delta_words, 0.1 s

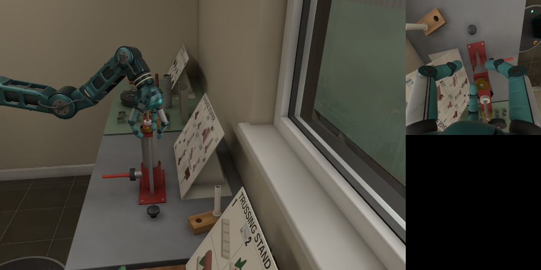R -164 475 964, 0 100 0, -83 0 56, 56, tips 0 -34 152, 30 17 152, -35 20 153. Base. Camera 766, 0 45 89, 100 -1 0

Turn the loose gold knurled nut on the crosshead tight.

R left 20 up 1 near 26 tipaway 0 close 6i500500500m509495498 B500500500
